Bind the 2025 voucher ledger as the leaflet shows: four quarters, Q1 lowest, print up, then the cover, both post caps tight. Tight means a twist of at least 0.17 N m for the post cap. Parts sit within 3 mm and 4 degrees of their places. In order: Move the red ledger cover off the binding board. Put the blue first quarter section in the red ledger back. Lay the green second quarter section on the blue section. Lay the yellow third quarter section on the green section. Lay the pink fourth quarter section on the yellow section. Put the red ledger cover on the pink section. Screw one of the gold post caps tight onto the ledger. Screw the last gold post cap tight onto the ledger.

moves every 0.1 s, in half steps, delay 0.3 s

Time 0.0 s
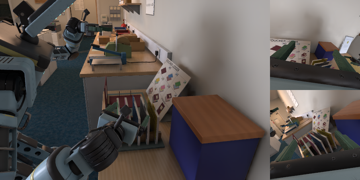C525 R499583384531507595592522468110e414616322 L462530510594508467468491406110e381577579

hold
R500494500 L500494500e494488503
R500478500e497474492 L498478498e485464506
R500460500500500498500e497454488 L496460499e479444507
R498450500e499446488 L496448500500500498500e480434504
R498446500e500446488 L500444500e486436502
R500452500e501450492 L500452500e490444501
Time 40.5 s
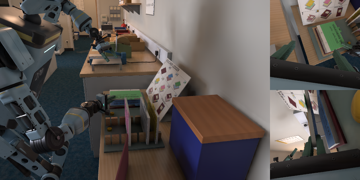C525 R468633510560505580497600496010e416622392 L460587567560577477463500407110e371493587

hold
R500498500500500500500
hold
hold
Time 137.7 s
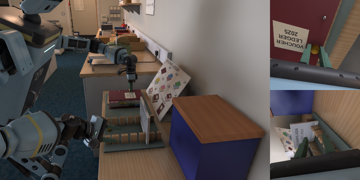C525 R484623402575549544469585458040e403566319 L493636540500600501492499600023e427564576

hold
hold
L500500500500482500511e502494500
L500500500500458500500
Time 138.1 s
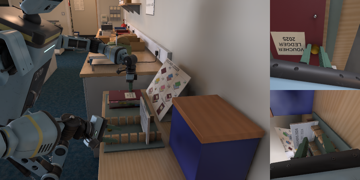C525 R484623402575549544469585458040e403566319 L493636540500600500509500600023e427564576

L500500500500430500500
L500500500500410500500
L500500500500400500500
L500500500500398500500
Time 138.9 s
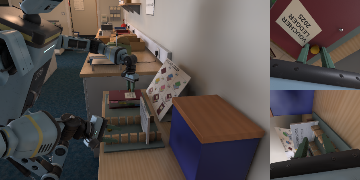C525 R484623402575549544469585458040e403566319 L493636540500600501418499557034e427565576

L500500500500398500500e498502500
L500500500500402500500
L500500500500420500500
L500502500500450500466
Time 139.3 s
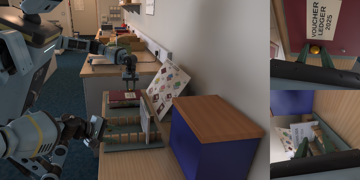C525 R484623402575549544469585458040e403566319 L493636540500600501401500484034e426566576

L500500500500512500500
L500500500500568500500
L500500500500576500500
L500500500500560500500
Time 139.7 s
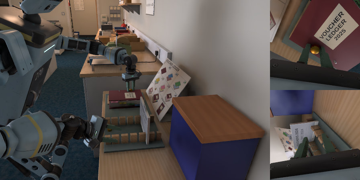C525 R484623402575549544469585458040e403566319 L493636540499600501412500453024e426567576

L500500500500546500500
L500500500500544500500
L500500500500544500500
L500500500500544500500
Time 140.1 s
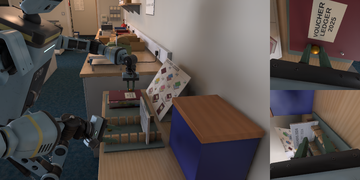C525 R484623402575549544469585458040e403566319 L493636540500600501400500498023e426566576

L500500500500546500500
L500500500498546500500
L500500500498546500500
L500500500500544500500
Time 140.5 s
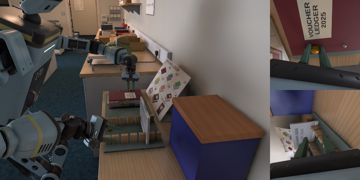C525 R484623402575549544469585458040e403566319 L493636540500600501404499528024e427566576

L500500500502544500500
L500500500500544500500
L500500500500544500500
L500500500500542500500
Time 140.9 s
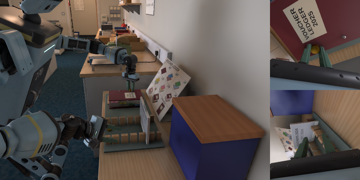C525 R484623402575549544469585458040e403566319 L493636540500600501418499558024e427565576

L498500498500544500500
L498500498500546500500
L498500500500546500500
L500500500500546500500e502490502
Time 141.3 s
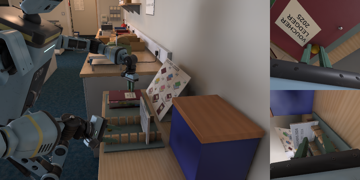C525 R484623402575549544469585458040e403566319 L493636540500600501439499579023e427565576

L500500500500546500500
L500500500500544500500
L500500500500544500500
L500500500500544500500
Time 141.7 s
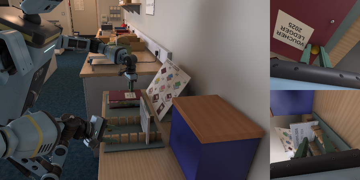C525 R484623402575549544469585458040e403566319 L493636540500600501468499595024e427563576

L500500500500544500500
L500500500500540500500
L502500500500524500500
L500500500500512500500
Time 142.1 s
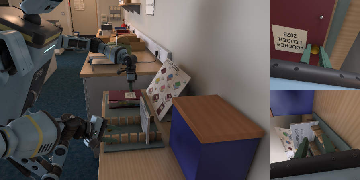C525 R484623402575549544469585458040e403566319 L493636540500600501500499600023e427563576

hold
hold
L500500500500504500521
hold
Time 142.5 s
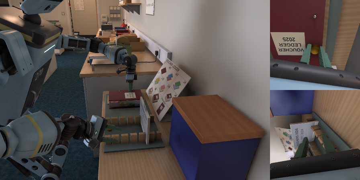C525 R484623402575549544469585458040e403566319 L493636540500600501509499600023e427563576

hold
hold
L500500500500500500500
hold
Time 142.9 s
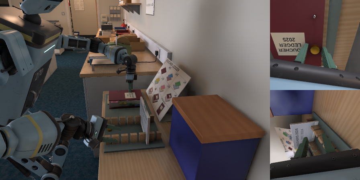C525 R484623402575549544469585458040e403566319 L493636540500600501511499599044e427563576

hold
L500486500
L500468500
L499446492500494500500
L495436478502486502500
L490442453502470504500
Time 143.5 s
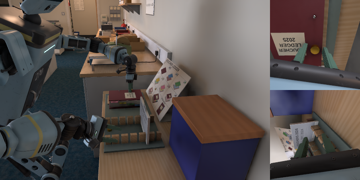C525 R484623402575549544469585458040e403566319 L493634540500600501511499599044e427561577

L485460427502454504500
L481476416502446504500
L481486412502442504500
L479494410502440504500
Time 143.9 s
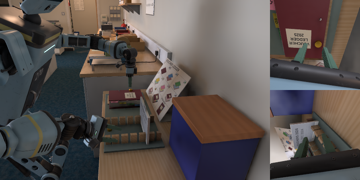C525 R484623402575549544469585458040e403566319 L491622533498600502494498600044e430557575

L478498408502440502500
L478500408502438502500e528502452
L479502410502438502500
L478504408502438500500
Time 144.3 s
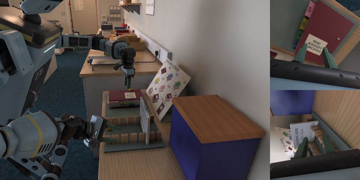C525 R484623402575549544469585458040e403566319 L487619513495600503453495588044e436558566

L476506408502438500500
L476504406502436498500
L476506406502436498500
L476508406502434498500
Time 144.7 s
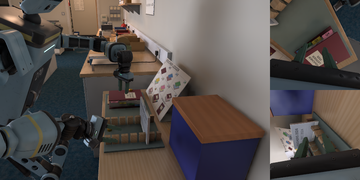C525 R484623402575549544469585458040e403566319 L482620494494600502418494557044e442560554

L476510406500434498500
L476514402500434496500
L476516402501432496500
L474524405501432496500
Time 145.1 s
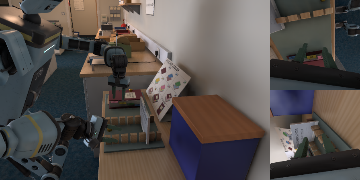C525 R484623402575549544469585458040e403566319 L477621473495600501401495512044e445563540

L477532412500438496500
L481542428500448496500
L485548445500462496500
L492548471500480496500
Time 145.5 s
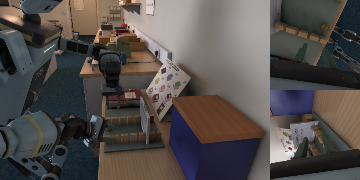C525 R484623402575549544469585458040e403566319 L471625452498600501407499464044e446568523

L499542490
L500530498
L500520500500500500500
L500510500
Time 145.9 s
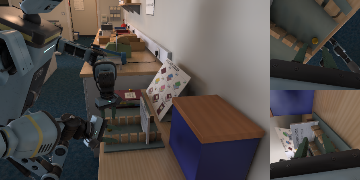C525 R484623402575549544469585458040e403566319 L468635443501600500418501443044e444573516

L500504500
hold
hold
hold
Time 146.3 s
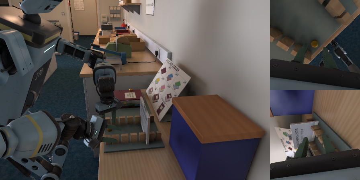C525 R484623402575549544469585458040e403566319 L468639443501600500418501443044e443575515

L500510502
L502522502
L502530502
L502532500498500500500
L500528498
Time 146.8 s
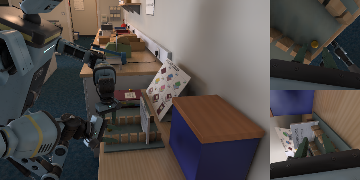C525 R484623402575549544469585458040e403566319 L468641443501600500418501443044e443576515

L500520500
L500510500
hold
hold
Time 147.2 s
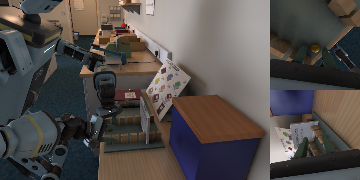C525 R484623402575549544469585458040e403566319 L469647443501600500418500443044e442578514

hold
L500500500500500500460
L500500500500500500460
L500500500500500500460
hold
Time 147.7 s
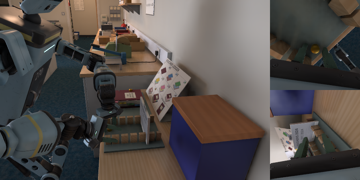C525 R484623402575549544469585458040e403566319 L469648443501600500418500443040e442579514

hold
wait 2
L500484500
L500464502500498500500
L502444514500490500500
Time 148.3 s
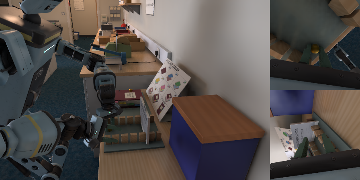C525 R484623402575549544469585458040e403566319 L469648443501600500418500443023e442579514

L502434532502480502500
L504436562502462504500
L505444588502444504500
L507456604500432504500
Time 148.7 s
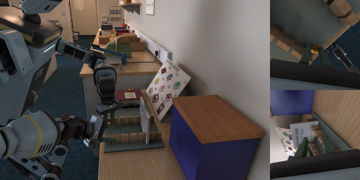C525 R484623402575549544469585458040e403566319 L469637446501600500422501437023e444574519

L506466612502428504500
L504474614502428504500
L504476612502428504500
L504480612502428502500
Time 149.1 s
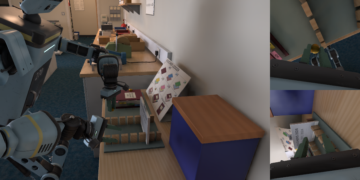C525 R484623402575549544469585458040e403566319 L470627467499600501460500408023e443571539

L506482612502428502500
L506484610502428502500
L504484610504428500500
L502486611504428500500
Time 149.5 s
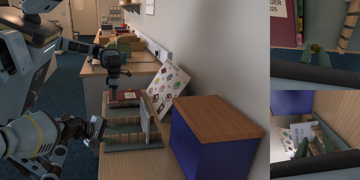C525 R484623402575549544469585458040e403565319 L472622492497600500513501401023e436571559

L504490610502428498500
L504498608502430498500
L503506604502432498500
L501520589502442498500
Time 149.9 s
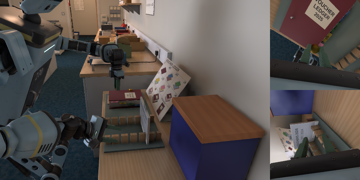C525 R484623402575549544469585458040e403565319 L472619515498600500563502422023e425569575

L501534568502456498500
L501542538502476498500e478506515
L502540514500492498500
L500530502
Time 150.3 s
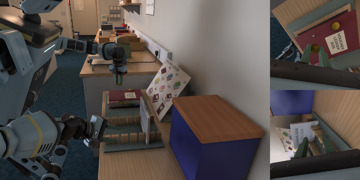C525 R484623402575549544469585458040e403565319 L473623535499600501590501456023e415570585

L500522500500500500500
L500512500
hold
L500500500
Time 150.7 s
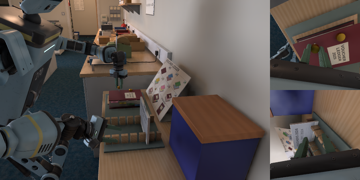C525 R484623402575549544469585458040e403566319 L473630537500600501591500459023e413572586

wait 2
L500502500
L500508500
L500510500
L502508500
L502506500502500500500
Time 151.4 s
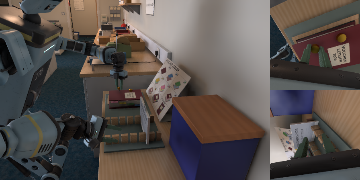C525 R484623402575549544469585458040e403566319 L473631537500600501591500459023e413572585

L500506500
L500506500
L500508500
L500508500
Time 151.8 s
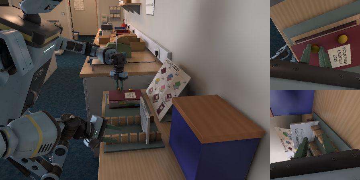C525 R484623402575549544469585458040e403566319 L473633537500600502591501459023e414573585

L500506500
L500504500
hold
hold
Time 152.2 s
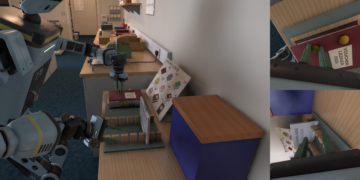C525 R484623402575549544469585458040e403566319 L473635537500600502591501459023e413574585

L500504500500522500500
L500502500500548502500
L500502500500576502500
L500502500500598502500
L500502500500608502500
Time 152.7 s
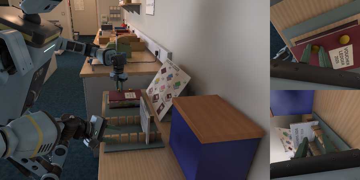C525 R484623402575549544469585458040e403566319 L473635537500600502586501449023e414573585

L500502500500608502500
L500502500500608502500e508482501
L500502500500610502500
L500502500502610502500
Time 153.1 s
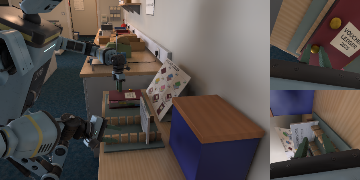C525 R484623402575549544469585458040e403566319 L473635537500600501531501405023e414571585

L500502500502608502500
L500502500502608502500
L502502500500610502500
L502502500500610502500
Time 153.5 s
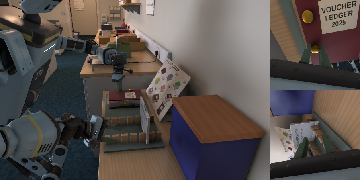C525 R484623402575549544469585458040e403566319 L473635537500600501453501412023e415568586

L502502500500608500500e506486501
L502502498500608500500
L500502498500608502500
L500502498500610502500
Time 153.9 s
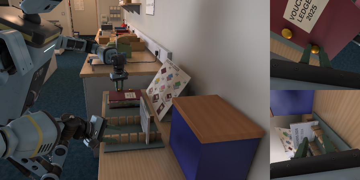C525 R484623402575549544469585458040e403566319 L473635537500600502403500474023e416566586

L500502498500610502500
L500502498500610502500e504488500
L500502498500608502500
L500502498500608502500
